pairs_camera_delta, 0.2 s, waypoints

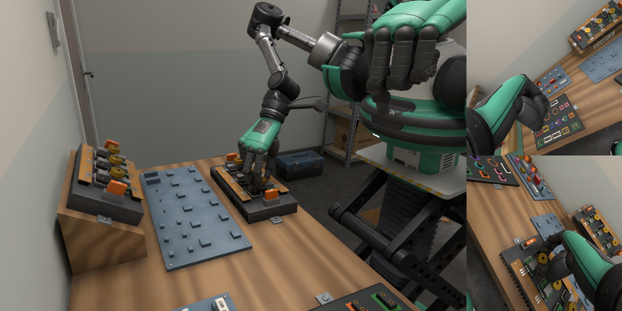R 67 52 709, 0 92 38, -62 30 -73, 29, tips 15 25 124, 24 69 125, 6 69 125, -10 42 58, -22 41 53. L 181 -59 360, 0 93 38, 93 -14 35, 0, tips 21 -44 81, 17 -48 125, 6 -43 74, -10 -40 66, -22 -38 60. Base. Camera 387, 0 -93 -38

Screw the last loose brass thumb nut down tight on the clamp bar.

R: position x=-1 y=+0 z=-1 rotation rx=-0.4 ry=-15.6 rz=-6.7 grip=+1 thumb thumb_x=+0 thumb_y=+0 thumb_z=+1 index index_x=+0 index_y=+0 index_z=+0 middle middle_x=+1 middle_y=+1 middle_z=+0 ring ring_x=+0 ring_y=-1 ring_z=+5 little little_x=+1 little_y=-1 little_z=+4 | L: position x=+0 y=+0 z=+0 thumb thumb_x=+0 thumb_y=+0 thumb_z=+0 index index_x=+0 index_y=+0 index_z=+0 middle middle_x=+0 middle_y=+0 middle_z=+0 ring ring_x=+0 ring_y=+0 ring_z=+0 little little_x=+0 little_y=+0 little_z=+0 | base forward=+0 left=+0 turn_left=+0.0
